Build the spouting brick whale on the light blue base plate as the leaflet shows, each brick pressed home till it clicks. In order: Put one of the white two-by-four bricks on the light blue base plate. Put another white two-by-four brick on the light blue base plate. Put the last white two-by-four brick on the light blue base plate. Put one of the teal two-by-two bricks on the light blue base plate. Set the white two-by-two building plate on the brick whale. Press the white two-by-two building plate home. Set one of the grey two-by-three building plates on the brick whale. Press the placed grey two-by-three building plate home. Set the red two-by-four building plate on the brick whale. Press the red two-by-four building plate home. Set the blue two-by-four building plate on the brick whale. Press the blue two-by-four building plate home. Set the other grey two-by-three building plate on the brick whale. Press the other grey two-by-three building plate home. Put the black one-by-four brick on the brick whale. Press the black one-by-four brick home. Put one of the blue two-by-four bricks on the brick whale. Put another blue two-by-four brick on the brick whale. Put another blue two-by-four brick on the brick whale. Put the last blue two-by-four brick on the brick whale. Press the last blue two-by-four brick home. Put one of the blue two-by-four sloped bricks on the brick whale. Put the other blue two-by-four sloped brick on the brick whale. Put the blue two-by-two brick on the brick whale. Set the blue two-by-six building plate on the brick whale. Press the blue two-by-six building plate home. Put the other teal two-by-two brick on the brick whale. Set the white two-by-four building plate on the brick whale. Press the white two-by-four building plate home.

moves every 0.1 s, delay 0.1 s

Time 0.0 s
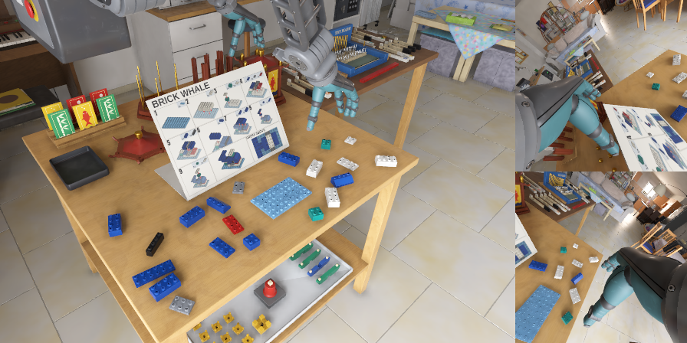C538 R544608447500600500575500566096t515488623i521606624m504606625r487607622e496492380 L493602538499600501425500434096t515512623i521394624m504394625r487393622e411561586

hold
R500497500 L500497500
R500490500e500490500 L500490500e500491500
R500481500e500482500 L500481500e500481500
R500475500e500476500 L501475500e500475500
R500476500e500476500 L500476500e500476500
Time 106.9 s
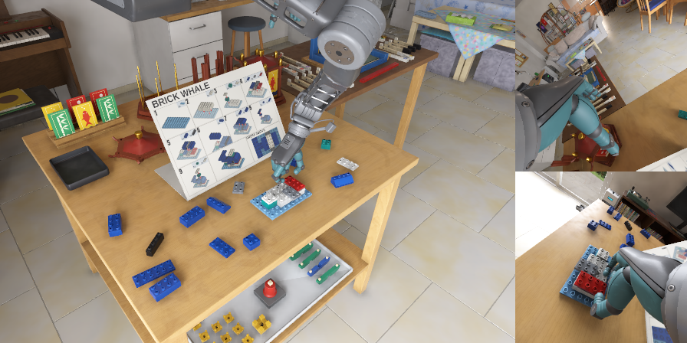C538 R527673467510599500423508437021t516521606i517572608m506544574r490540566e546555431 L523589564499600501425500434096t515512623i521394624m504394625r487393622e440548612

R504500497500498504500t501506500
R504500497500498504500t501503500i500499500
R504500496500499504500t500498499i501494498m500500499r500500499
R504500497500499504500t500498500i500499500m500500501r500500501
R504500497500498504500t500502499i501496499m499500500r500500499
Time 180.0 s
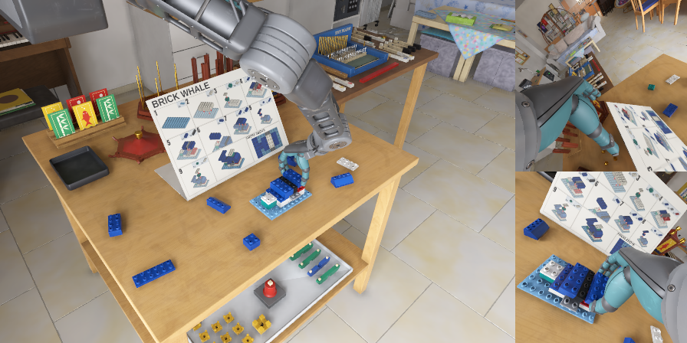C538 R530667465498600499435500576057t514509625i524581625m506582625r490542558e511554403 L486589531499600501425500434096t515512623i521394624m504394625r487393622e404548580

hold
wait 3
R500500499t505542490
hold
hold
hold
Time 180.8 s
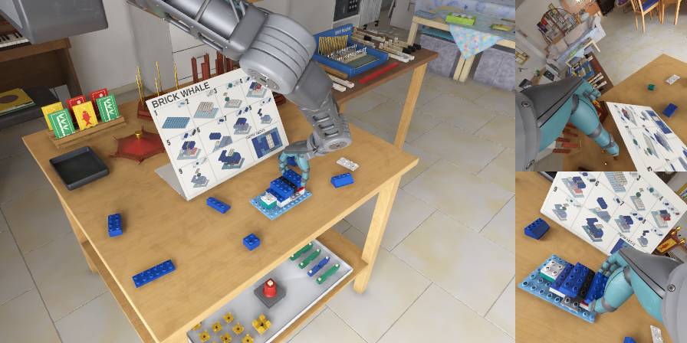C538 R530667465498600499435500576057t515509625i524581625m506581625r490543556e511554403 L486589531499600501425500434096t515512623i521394624m504394625r487393622e404548580

R499501499
R498503498
R498503498
R499503498
R500502498
hold
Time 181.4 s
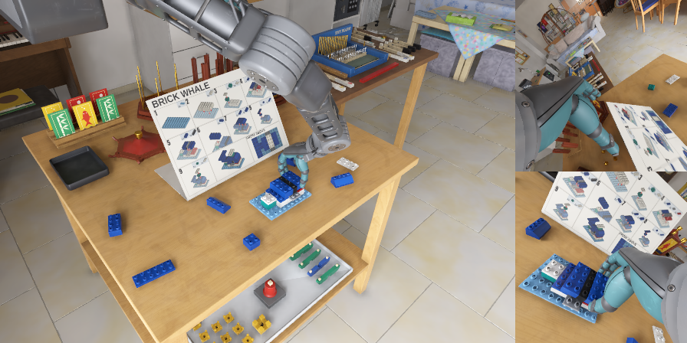C538 R529668464498600499435500576057t515509625i524581625m506581625r490543556e511555402 L486589531499600501425500434096t515512623i521394624m504394625r487393622e404548580

R499501500
R498501501
R499501500
R500501499
hold
R500502500
R500505500
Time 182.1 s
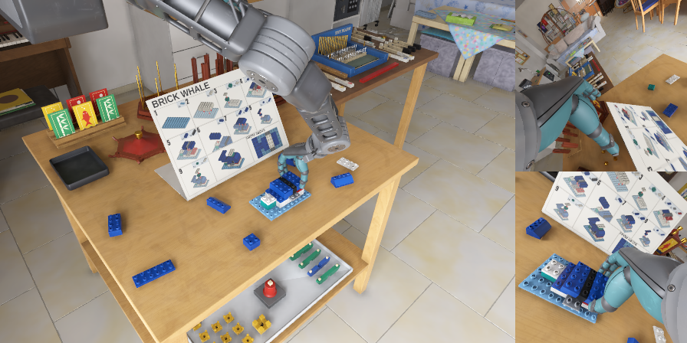C538 R529669464498600499435500576057t515509625i524581625m506581625r490543556e511555402 L486589531499600501425500434096t515512623i521394624m504394625r487393622e404548580

R499508499499500501500
R498513498
R496516496
R496514496
R496513496
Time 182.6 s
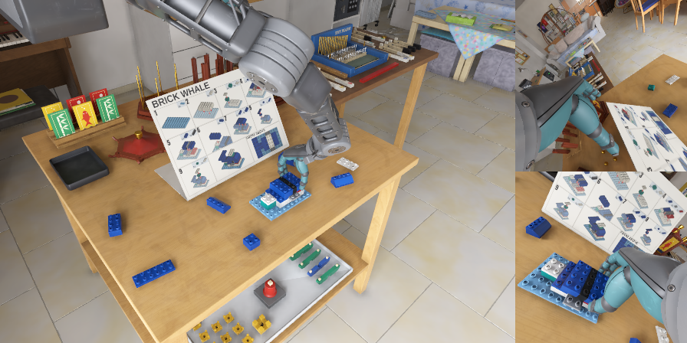C538 R529670464497600499435499576057t515509625i524581625m506581625r490543556e511556404 L487589531499600501425500434096t515512623i521394624m504394625r487393622e404548580

hold
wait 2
R498505498t501522497i499489499m500490498
R499499499500500500500t500501500i500499500m500499500
R500498500t500498500i500502500m500502500
Rt500497500i500504500m500504500
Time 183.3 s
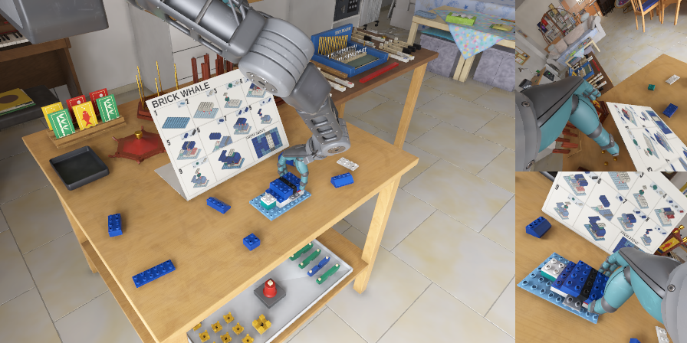C538 R529670464498600499435499576059t515507624i524581625m506581625r490543556e511556403 L486589531499600501425500434096t515512623i521394624m504394625r487393622e404549580

Rt500493499i500510500m500510500r500499502
Rt500494500r500498506
R500496500t500498500m500505501r500497507
R500492500t500502500i500501500r500498506
R501485500r500499504
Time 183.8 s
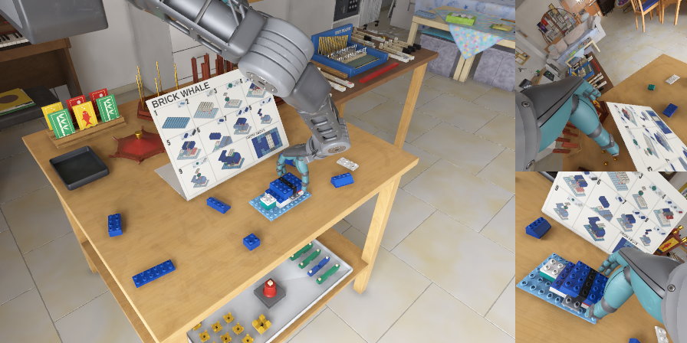C538 R529669464497600499435499576077t515500624i524591625m506591625r490541561e511556403 L486589531499600501425500434096t515512623i521394624m504394625r487393622e404548580

R501483500
R500487499r500500502
hold
hold
hold
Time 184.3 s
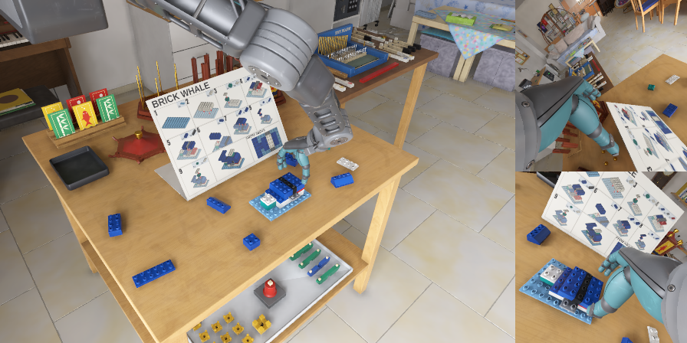C538 R529663464498600499435499576074t515502624i524591625m506591626r490540566e512552400 L486589531499600501425500434096t515512623i521394624m504394625r487393622e404548580

hold
R493495498500498500500t500513500i500488500m500488500
R484490495500496500500
R469490490500491500500t500502500i500499500m500497500
R457496487500487500500t500511500i499496500m500496499r500500499
R448500485500484500500t500503500i500497500r500501500
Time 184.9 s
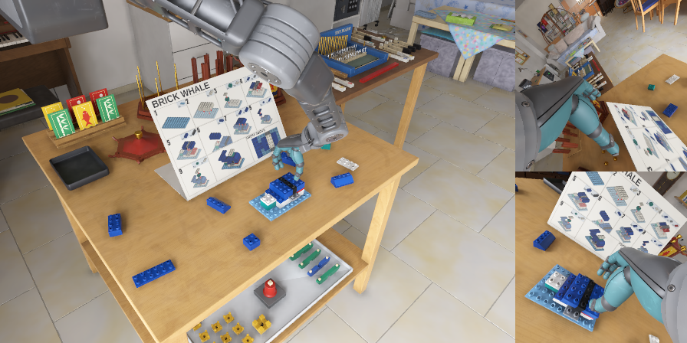C538 R523661462498600499431499572054t515513624i524581625m506581626r490540566e511549396 L486589531499600501425500434096t515512623i521394624m504394625r487393622e404548580

R445501484500484500500t500511499i499492500m500493499r500500499
R444501482500484500500t500499500i500499500m500499500r500500501
R444502483501484500500t500497500
R444502483501484500500
R444502483500485500500e499498497
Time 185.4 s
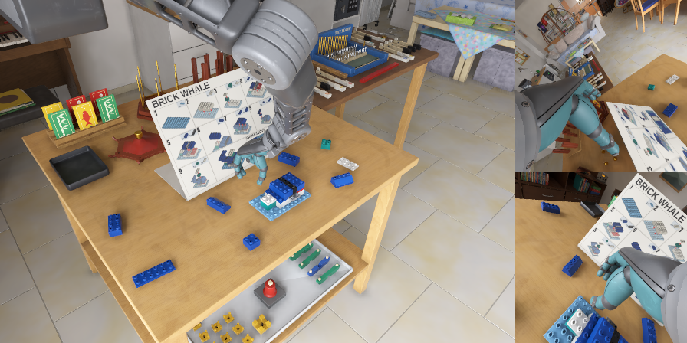C538 R496661454499600499414500551045t515518624i523578625m506578625r490540566e509546389 L486589531499600500425500434096t515512623i521394624m504394625r487393622e404548580

R444502483500485500500
R444503484500484500500
R444504483500484501500
R444505483500484500500
R444505483500484500500
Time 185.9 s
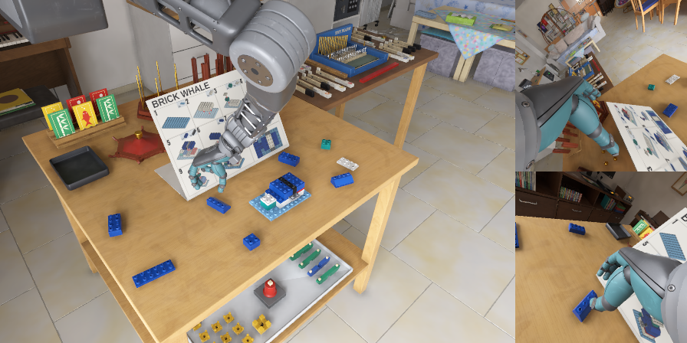C538 R468663445500600499403500526048t515515624i524578625m506578625r490540567e509547388 L486589531499600501425500434096t515512623i521394624m504394625r487393622e404548580

R444505484501484500500
R444505483501485500500e499518516
R444505482500485500500e495523513
R444505483500484500500e490529510
R444505484500484501500
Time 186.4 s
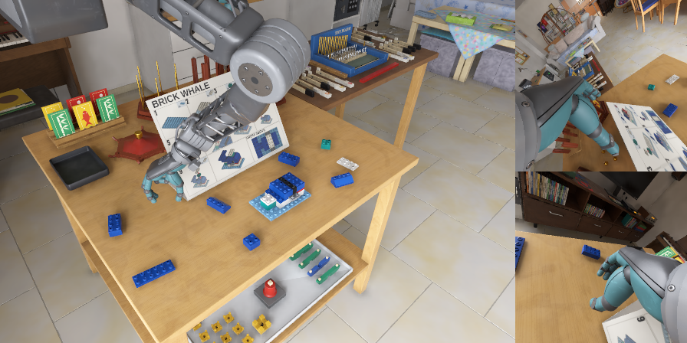C538 R440665437500600500400500499048t515515624i524579625m506578625r490540567e508555394 L486589531499600501425500434096t515512623i521394624m504394625r487393622e404548580

R444505484500484500500
R446505485501485500500
R454507487501487500500
R466508490500489500500e486523516
R481509494e491515514
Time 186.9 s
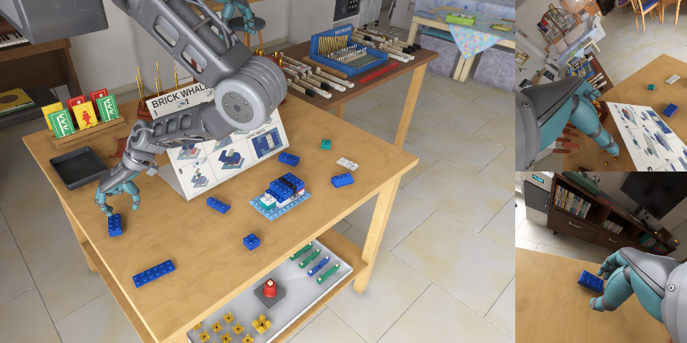C538 R413668429500600500404500473048t515515624i524579625m506578625r490540567e500571400 L486589531499600501425500434096t515512623i521394624m504394625r487393622e404549580

R491509497
R498507498
hold
hold
hold
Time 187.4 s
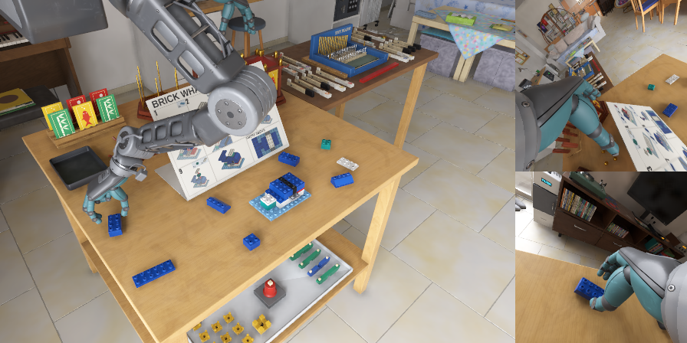C538 R408672427500600500405500468048t515515624i524579625m506578625r490540567e497576404 L486589531499600501425500434096t515512623i521394624m504394625r487393622e404548580

hold
R501508500500499500500t500504500i500498500m500499500r500500499
R501516501500498500500t501514498i500493499m500494499r500500497
R501517502t500506500i500497500m500497500r500500499
R500512501t501515498i499492499m500492499r500500498
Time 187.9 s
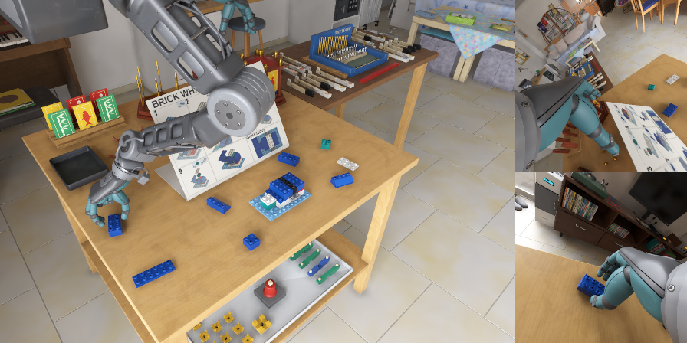C538 R409676427500600500406500466036t516523623i524574625m506575624r490540565e496577405 L486589531499600501425500434096t515512623i521394624m504394625r487393622e404548580

R500507500t499494501i500502500m500501501r500500502
hold
Rt499490501m500504501
Rt500496500
hold
